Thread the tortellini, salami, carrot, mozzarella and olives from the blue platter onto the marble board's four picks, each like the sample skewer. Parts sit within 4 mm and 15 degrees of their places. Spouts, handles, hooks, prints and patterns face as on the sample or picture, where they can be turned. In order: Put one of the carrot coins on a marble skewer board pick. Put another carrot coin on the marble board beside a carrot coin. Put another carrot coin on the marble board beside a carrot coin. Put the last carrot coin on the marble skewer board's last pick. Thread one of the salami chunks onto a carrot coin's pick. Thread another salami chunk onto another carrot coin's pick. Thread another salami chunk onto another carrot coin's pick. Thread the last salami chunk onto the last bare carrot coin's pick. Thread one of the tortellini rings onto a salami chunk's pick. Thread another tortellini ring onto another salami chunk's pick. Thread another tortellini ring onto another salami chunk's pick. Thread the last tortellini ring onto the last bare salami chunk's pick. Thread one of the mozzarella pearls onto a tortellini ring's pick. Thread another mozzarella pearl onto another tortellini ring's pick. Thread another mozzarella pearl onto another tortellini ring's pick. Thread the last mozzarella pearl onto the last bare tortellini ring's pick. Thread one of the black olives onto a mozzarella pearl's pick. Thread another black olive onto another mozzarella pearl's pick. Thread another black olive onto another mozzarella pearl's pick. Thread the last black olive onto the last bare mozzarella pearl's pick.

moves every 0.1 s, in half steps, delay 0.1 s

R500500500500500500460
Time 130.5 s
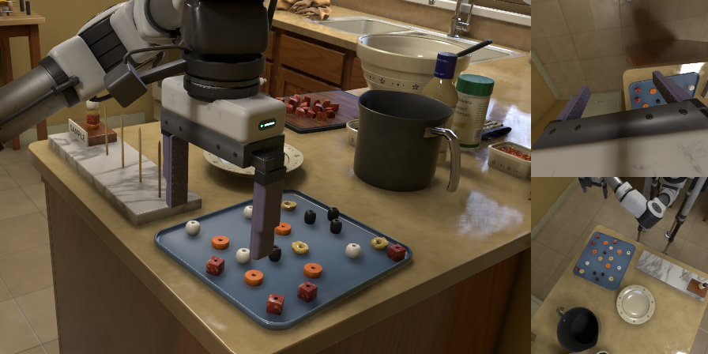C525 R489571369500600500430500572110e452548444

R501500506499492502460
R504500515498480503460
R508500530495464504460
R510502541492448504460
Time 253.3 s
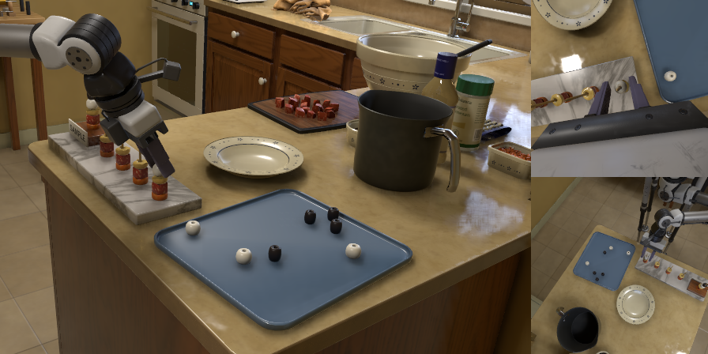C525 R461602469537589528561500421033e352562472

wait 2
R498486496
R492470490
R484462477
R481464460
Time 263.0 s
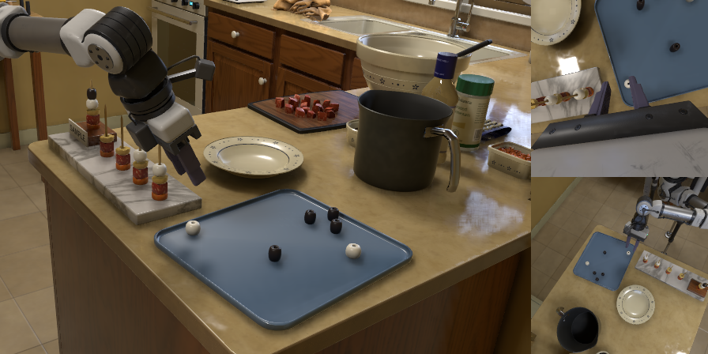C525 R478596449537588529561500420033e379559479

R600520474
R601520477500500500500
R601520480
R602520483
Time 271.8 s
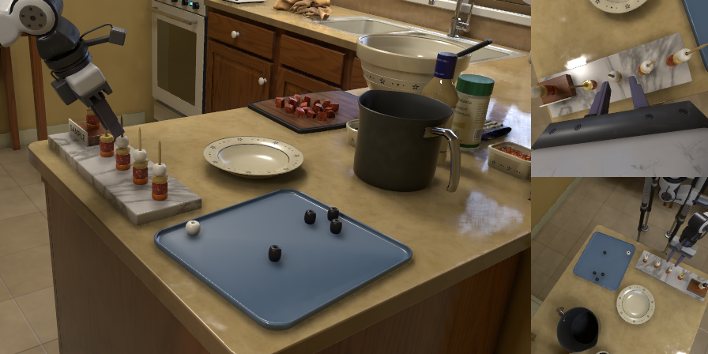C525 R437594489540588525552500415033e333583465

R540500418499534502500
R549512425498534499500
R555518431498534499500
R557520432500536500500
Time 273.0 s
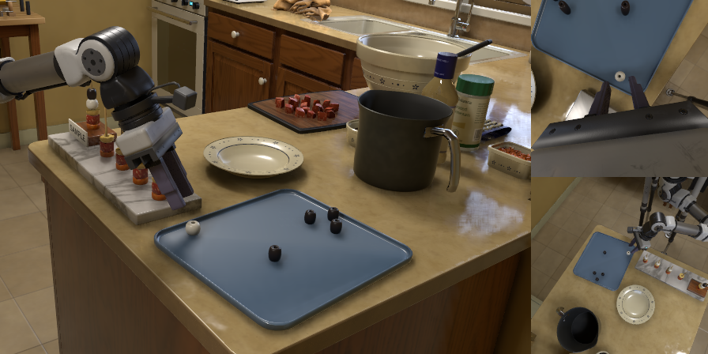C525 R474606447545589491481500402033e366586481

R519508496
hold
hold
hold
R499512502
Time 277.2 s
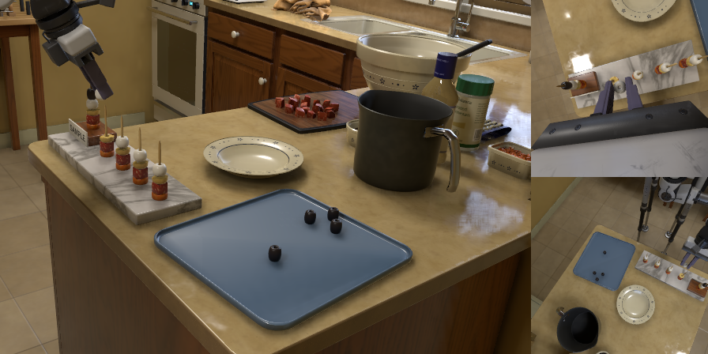C525 R429583503538589527558500419021e333577465

R486508517
R497504505502498501500
R500500500
hold
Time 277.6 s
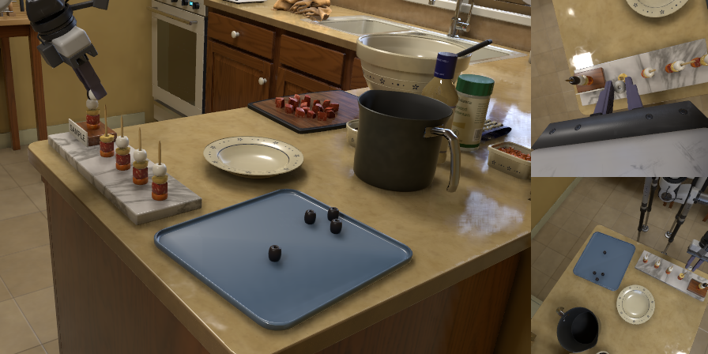C525 R427585507537589528560500420021e331579464

hold
R507500505
R513502509
R516504511
R515506510
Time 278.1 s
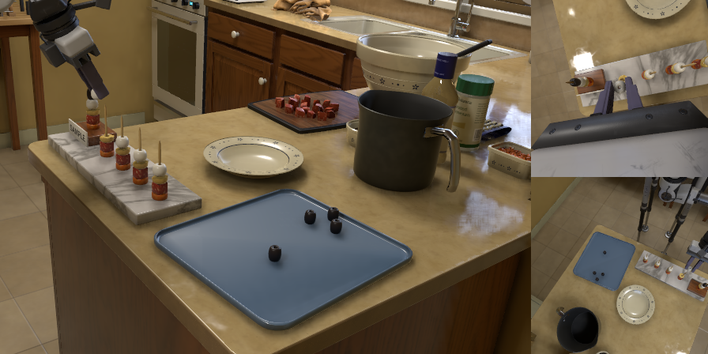C525 R428585508537589528561500420021e333578464

R510508507
R505508503
R502512501
R501520498
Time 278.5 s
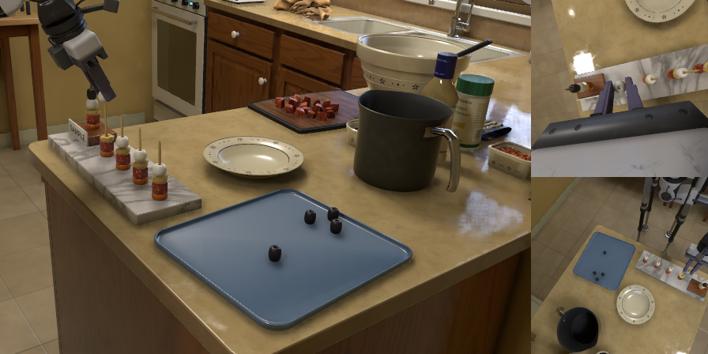C525 R430586509537589528561500420021e334579466

R500538500
R500552500
R500562500
R500560500
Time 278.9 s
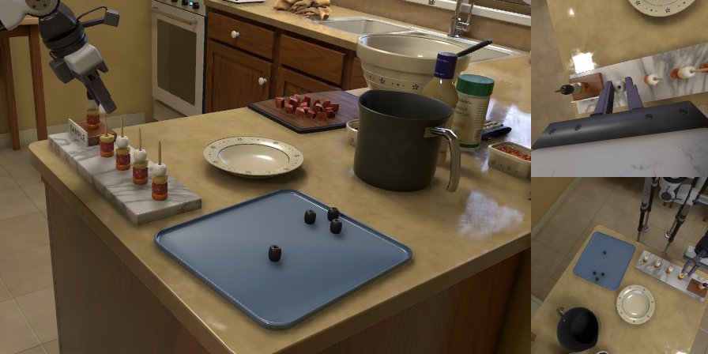C525 R430593509537588528561500420021e333583465

R500544500
R500524500500500500512
hold
R500500500
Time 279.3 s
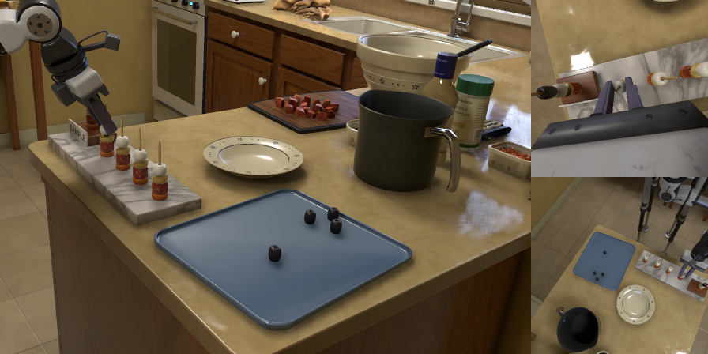C525 R430602509537588529561500420021e331588464

hold
hold
hold
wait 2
R497486498
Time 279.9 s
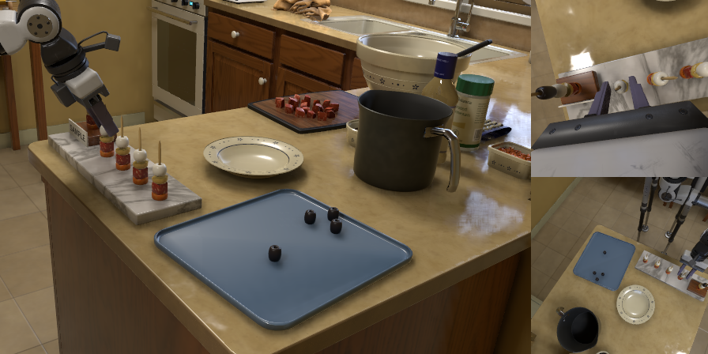C525 R430602509537588528561500420033e331588464

R491470492
R479458474
R474454453500500500497e478486482
R487458430
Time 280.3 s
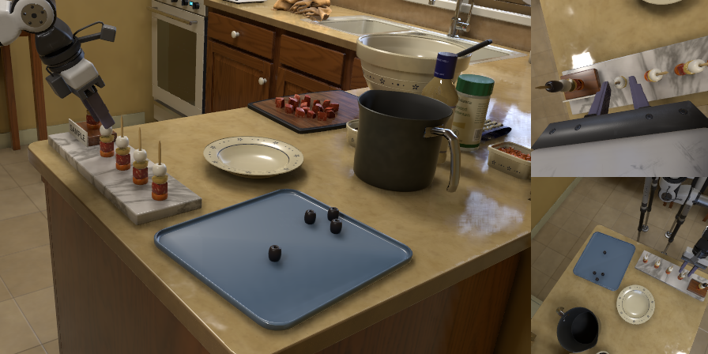C525 R428597507537588529561500420033e330586463

R509468414
R532484411
R550498413
R564510418
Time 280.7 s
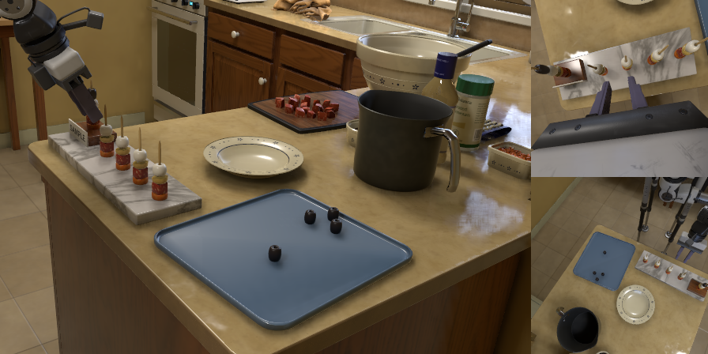C525 R429590490537588529561501421030e328581461

R569514424
R573518429
R577518431
R579518435
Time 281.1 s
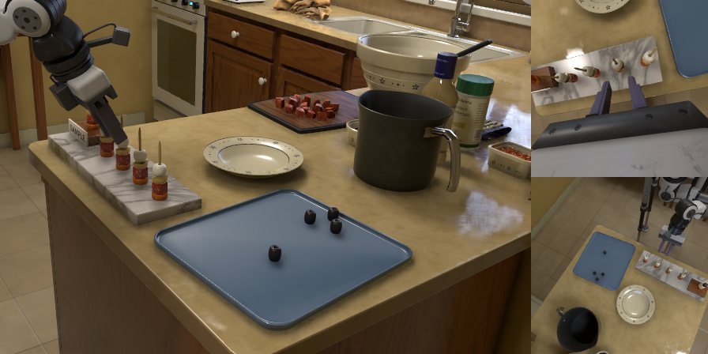C525 R444592473537588529561501421030e338573468

R579520438
R583520440e597470535
R584520441
R585520444
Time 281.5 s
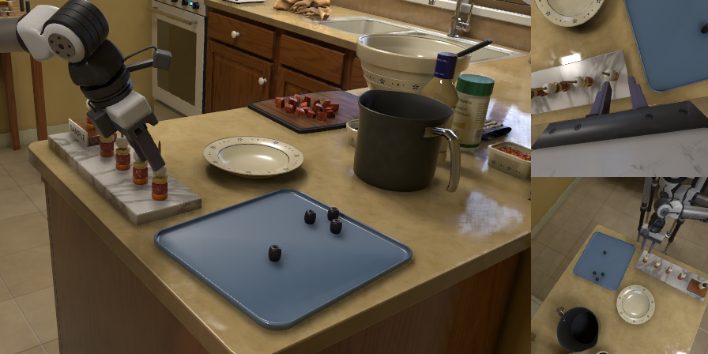C525 R461597459537588529561500421030e357565476

R585520447
R587520448
R586520450
R586520450
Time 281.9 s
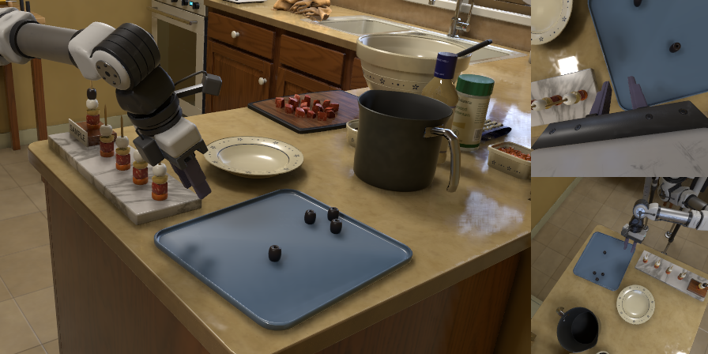C525 R480601448537588529561500421030e382558479

R587520451
R585518454
R579518460
R560514469
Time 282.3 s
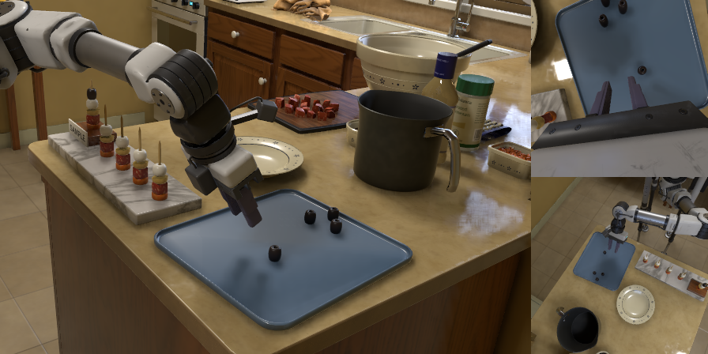C525 R499605437537588529561500421030e405555476

R541508480
R521504490
hold
hold
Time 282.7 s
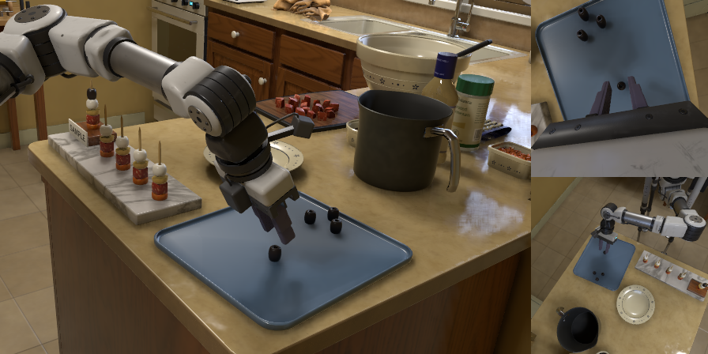C525 R508608432537588529561500421030e416555473

hold
hold
R499510502
R497522501
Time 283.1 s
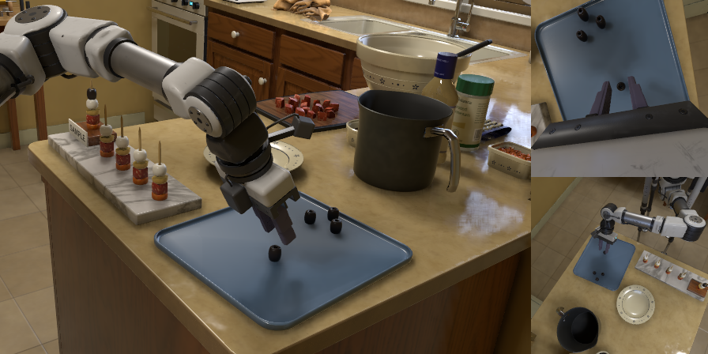C525 R508608432538588529561500421030e416555473

R499530502
R500530500
R500524500
R498516499500500500497
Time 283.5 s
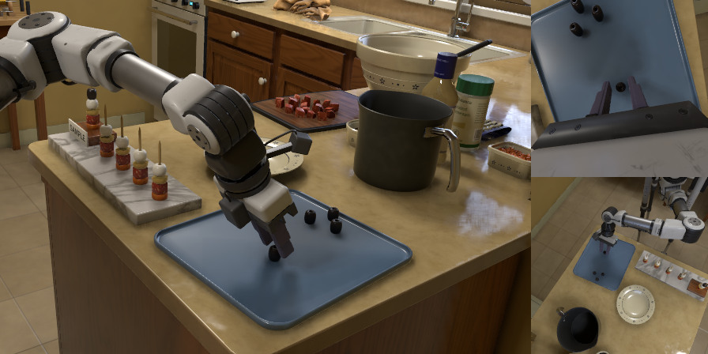C525 R508614433537588529561500421030e417558474

R498510499500500500497
R500506500500500500497
R502502501500500500497
hold
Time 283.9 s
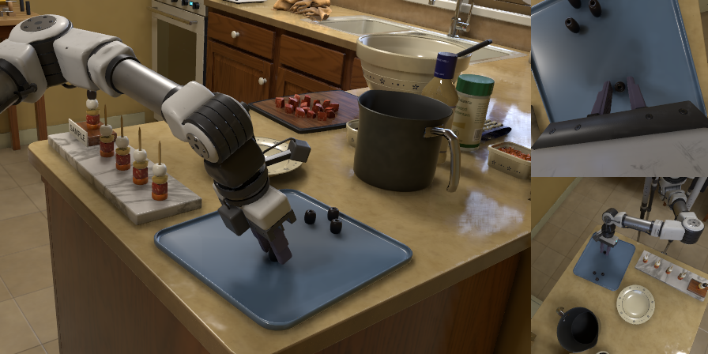C525 R508616433537588529561500421024e417559474

R500500500500500500497
hold
R500500500500500500497
hold
